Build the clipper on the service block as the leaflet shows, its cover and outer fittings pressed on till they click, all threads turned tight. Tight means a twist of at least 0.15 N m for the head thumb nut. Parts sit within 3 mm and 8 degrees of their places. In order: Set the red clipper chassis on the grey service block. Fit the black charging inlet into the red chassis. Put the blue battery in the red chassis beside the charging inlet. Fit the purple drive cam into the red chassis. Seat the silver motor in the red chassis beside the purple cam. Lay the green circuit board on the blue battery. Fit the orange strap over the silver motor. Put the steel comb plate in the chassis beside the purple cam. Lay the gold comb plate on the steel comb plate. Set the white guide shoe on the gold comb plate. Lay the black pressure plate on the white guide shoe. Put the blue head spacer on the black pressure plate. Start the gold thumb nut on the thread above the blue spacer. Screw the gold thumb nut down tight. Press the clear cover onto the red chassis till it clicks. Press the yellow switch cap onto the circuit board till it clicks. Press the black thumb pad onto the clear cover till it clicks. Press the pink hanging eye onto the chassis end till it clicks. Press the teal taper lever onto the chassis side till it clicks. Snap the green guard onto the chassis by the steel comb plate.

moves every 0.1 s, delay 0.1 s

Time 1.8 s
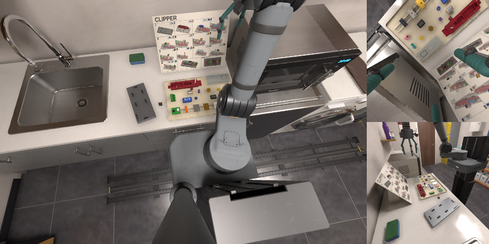C569 R557618397500600500401500486128e549544339

hold
B500505500
B500517500
B500533500
B500546500
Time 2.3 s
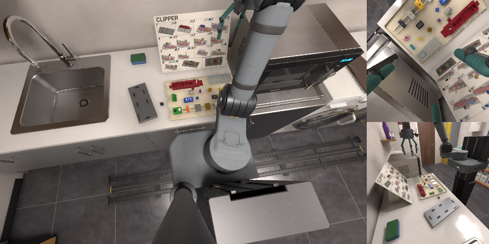C569 R557619397499600500401499486128e549544339

B500552500
B500553500
B499547500
B499535500
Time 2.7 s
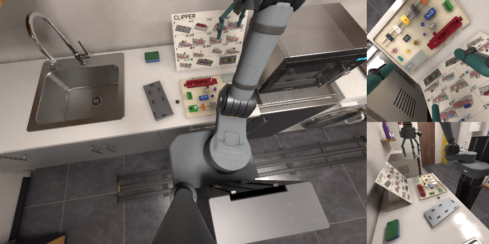C569 R558618397500600500401500486128e552544339

B501520500
hold
hold
hold
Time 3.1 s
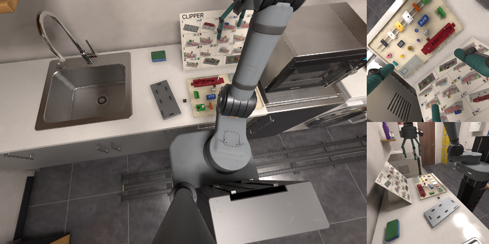C569 R558618397500600500401500486128e549544338

hold
hold
hold
hold
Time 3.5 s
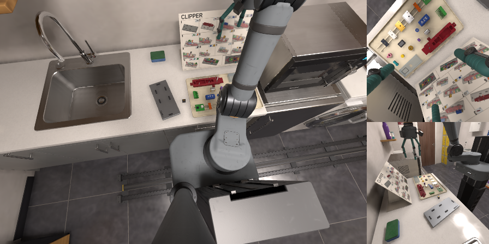C569 R558618397500600500401500486128e549544339

hold
hold
hold
R496506499500501500500
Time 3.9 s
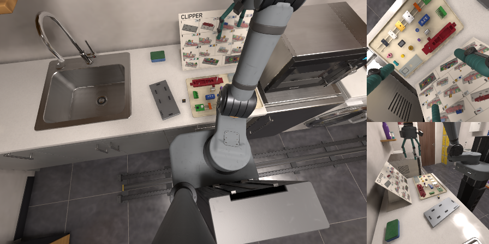C569 R557618397500600500401500486128e549544339

R491514497500503500460
R483525495500507500460
R475535494500510500460
R471542493500513500460
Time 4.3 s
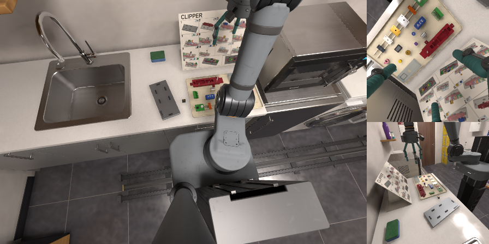C569 R552627395500600500400500494119e546543338

R471545492500515500460
R471546491501516500460
R472547492501516500460
R475548493500515500460
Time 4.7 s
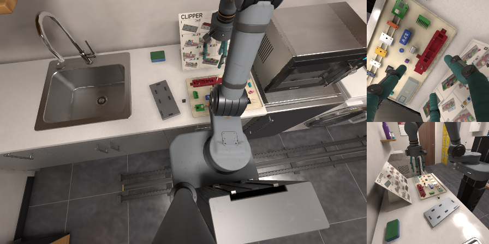C569 R539647392500600500401500517083e539544340

R479548494500514500460
R485542496501511500460
R491534497501508500466
R495524498501505500500
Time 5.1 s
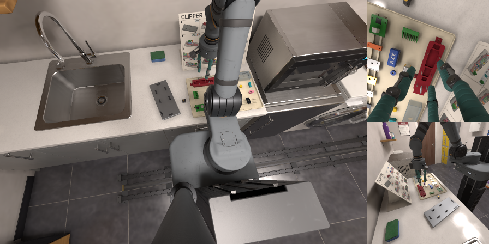C569 R531667389500600499406501535047e532549349

R499514500
R500506501
hold
hold
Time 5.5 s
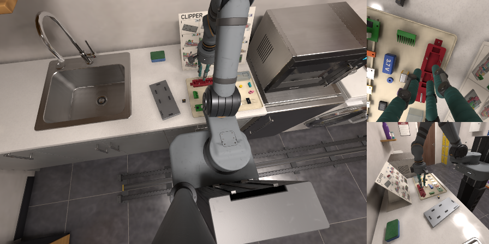C569 R530673389500600500408500538027e531552354

R498506498
R497514496500499501500
R497522496
R498527497500499500500
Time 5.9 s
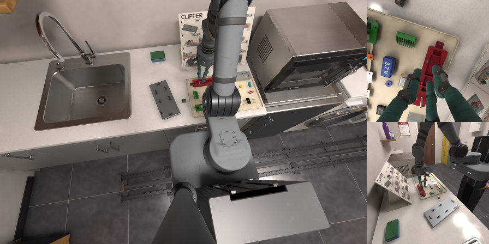C569 R529677388500600500407500537027e531553356

R499527499
R499523500
R500515500
R500509500500500500473
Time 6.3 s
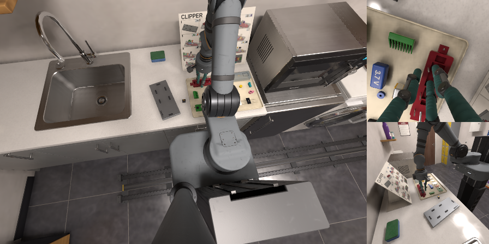C569 R528688388500600500407500537027e530560364

R500504499
R500501500
hold
hold
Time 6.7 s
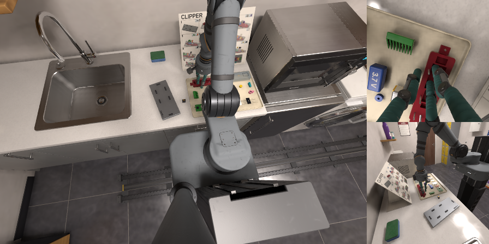C569 R529690388500600500407500537027e530561365

hold
hold
hold
hold
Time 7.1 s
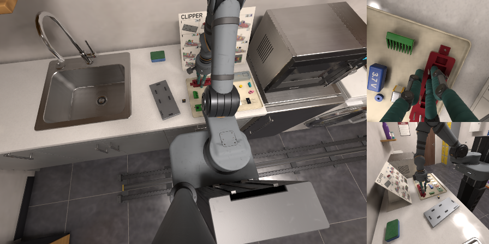C569 R529690388500600500407500537019e530562365

hold
R500499500
R500492500
R498483500500501500500
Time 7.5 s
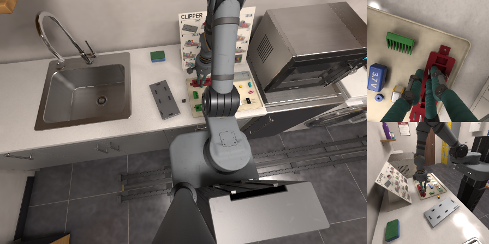C569 R529689387500600500407500537018e530561365

R490472497500506500500
R479466494500513500500
R463473489499522500500
R449486485498530500500
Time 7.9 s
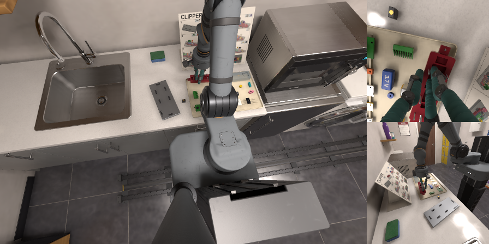C569 R522677386499600500413499550018e527554357

R443496485498535500500
R442499485499537500500
R443500484499538501500
R443500483500538502500
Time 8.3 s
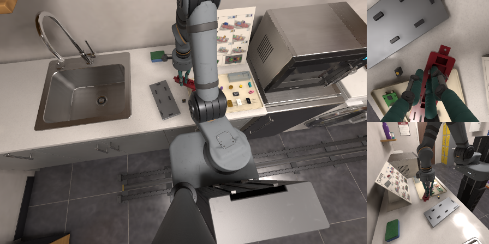C569 R497675379499600498451501587018e510552350

R443502484500536501500
R445505485500533501500
R454510487500526501500
R465513490500519501500
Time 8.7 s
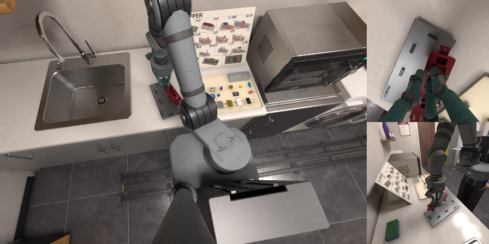C569 R473677372497600499502501600018e493554344

R481514495500511501500
R494512499
R500506500
R501502500
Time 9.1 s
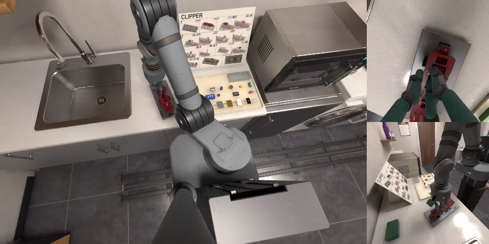C569 R465682370496600499515501599018e484558344

R500500500
hold
hold
R501501499
R502502498499499500500
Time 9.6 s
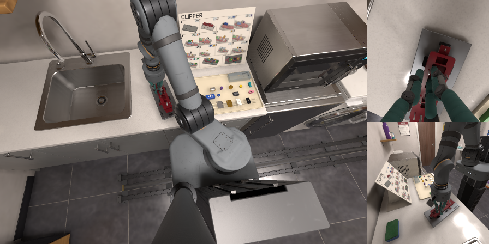C569 R465682370496600499515501599018e484559344

R501502498
R500502499
R500503500
R500503500
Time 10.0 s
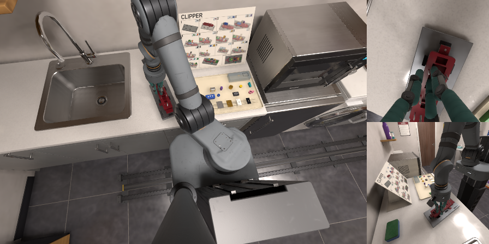C569 R465683370496600499514502599018e484559345

R501503500
R501502500
R501502500501500499500
R500502500501500498500
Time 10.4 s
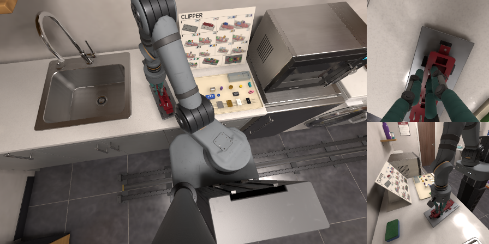C569 R466685370496600499514502599018e484560346

R500503499
R500503499500500498500
R500502499500500498500
R499502500501500498500
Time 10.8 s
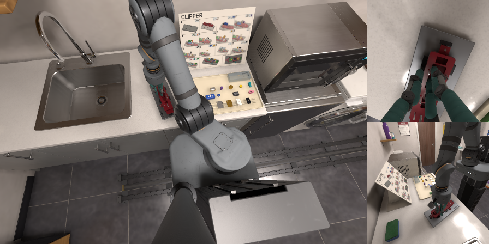C569 R466686369498600499514501599018e482561345

R499503500
R500503500500500499500
hold
R500502500499500500500
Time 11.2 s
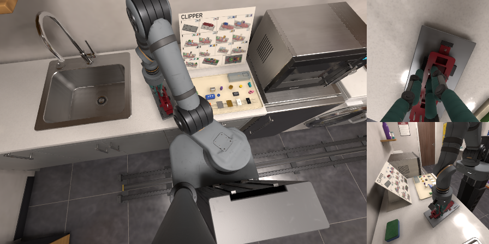C569 R465687370500600500514500599018e481562345

hold
hold
R501502500499500500510
R501502500499500500508
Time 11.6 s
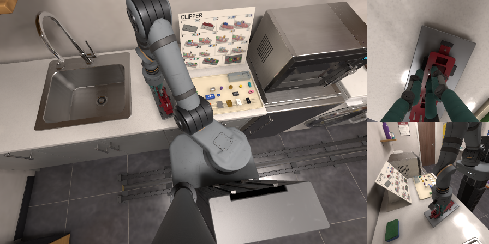C569 R465687370500600500514500599018e481562346

hold
R500502500
R500500500
R500492500
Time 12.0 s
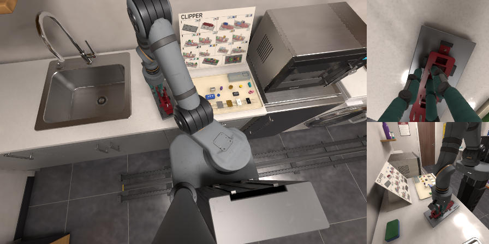C569 R465687370500600500514500599025e481562346

R500480500
R500461499
R501447499
R500445500
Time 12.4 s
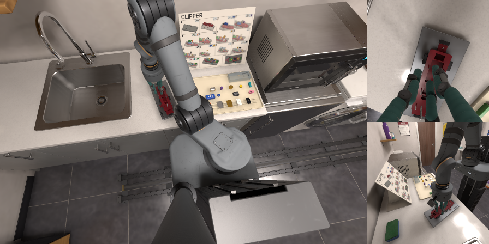C569 R466677369500600500514501599026e484556340

R500452501
R500466501
R500480500
R500491500
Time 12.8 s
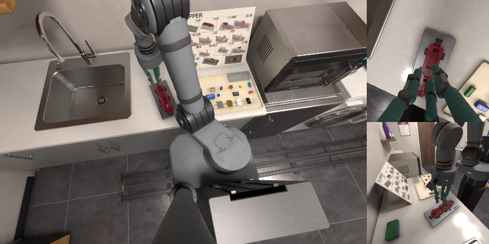C569 R466657370500600500514500599026e491547331

hold
hold
hold
hold
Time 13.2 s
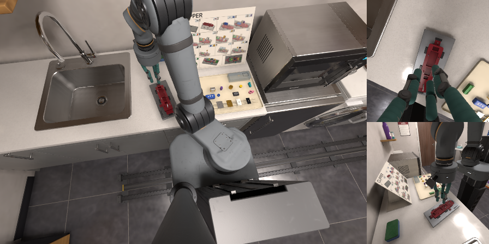C569 R466655370500600499514501599026e492547330

R500500500500499500500
R501500501500497500500
R502500503500494500500
R503500504500490500500
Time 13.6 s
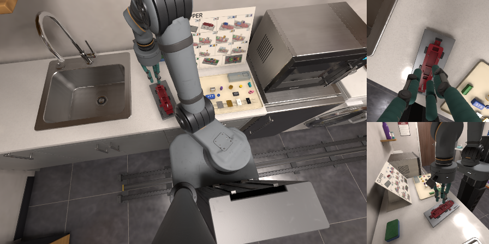C569 R466655370500600499511501599026e492547330

R505500505500487500500e508499507
R506500505500484500500e511499508
R508500506500480500500e512500508
R510500506500477500500e513500508
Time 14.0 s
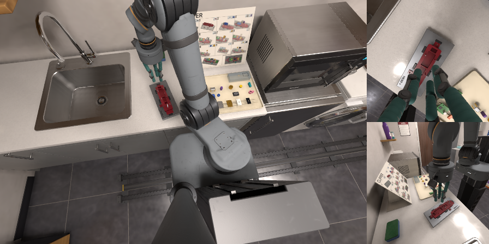C569 R468655372500600499488501599026e494547332

R511500506500476501500e515499508
R512500505500474501500e517499508
R515500504500471500500e519500508
R517501502500469500500e521500507
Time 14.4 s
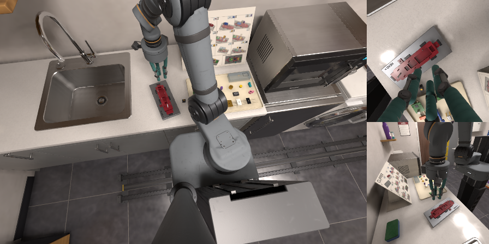C569 R473655374500600500451500587026e501547336

R518500500499468500500e522500505
R518500499499468500500e523500504
R519500497500467501500e525500502
R520500495500466501500e525499499
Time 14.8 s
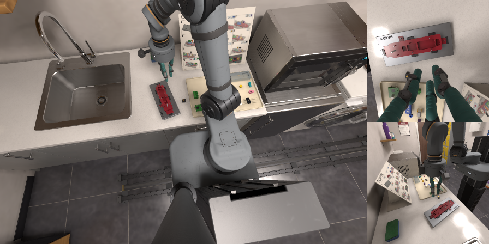C569 R481655374501600500416500553026e511547338

R519500493499467500500e524500497
R518500490499468500500e523500496
R518500489499469500500e523499494
R517500488500470500500e522500492
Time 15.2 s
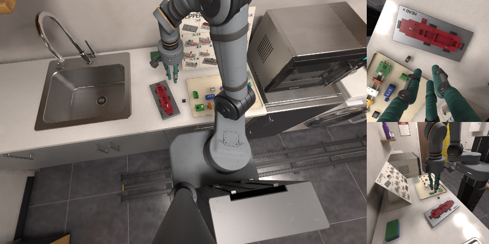C569 R490655371500600500400500506026e521546336

R516500487500471500500e520500491
R515500487499474500500e518500491
R513500487499477500500e516500491
R511500487499479500500e514500491
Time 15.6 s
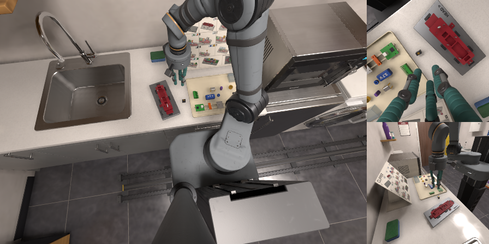C569 R497655365500600501407500464026e530546332

R509500488499482500500e511500492
R507500490499485500500e508500494
R506500493500488500500e506499495
R504500495500492500500e505500496
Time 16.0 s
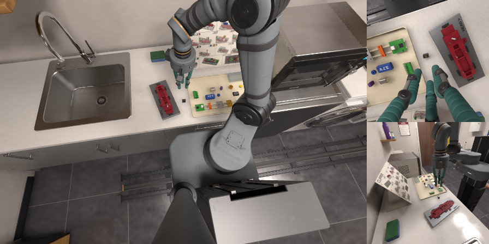C569 R501655360500600500419500441026e535546328

R502500496499495500500
R501500498
hold
hold
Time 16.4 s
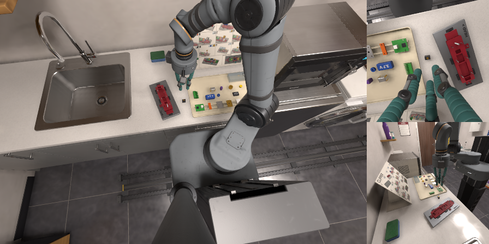C569 R502655359500600500423500436026e537546327

hold
R499500500500490500500
R499501500500478500503
R499509500500468500500
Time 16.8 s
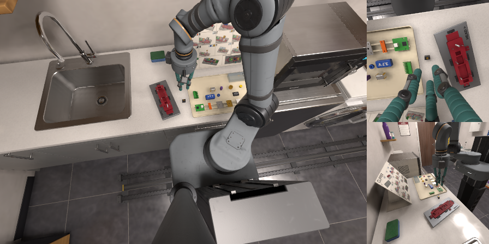C569 R501655359500600500431500428026e537546327

R500517500500462500500
R500519500501459500500
R500518500501459500500
R500518500500459500500
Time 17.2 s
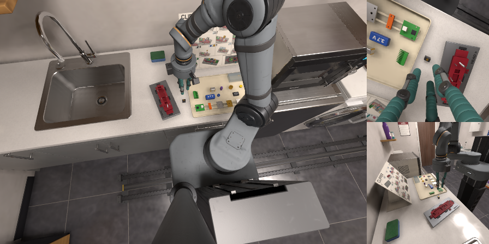C569 R501662359500600500482500402029e534548329

R500519500500459500500
R500521500500459500500
R500520500500461500500
R500517500500473500500
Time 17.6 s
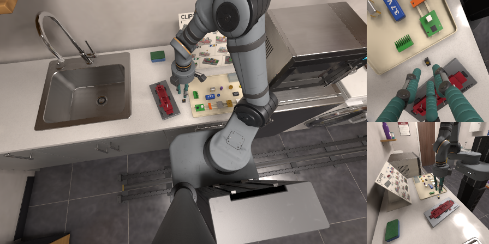C569 R501671359500600500543500410029e530551333

R500512500500487500500
R500506500
R500502500500499500500
hold
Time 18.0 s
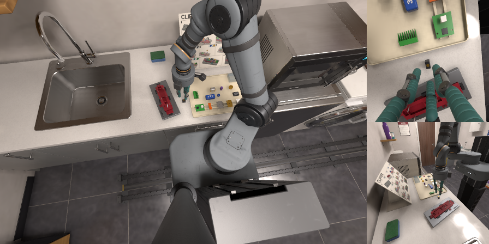C569 R501675359500600500560500420029e527554336

hold
R500509500
R501519500500501501500e496513506
R501526500
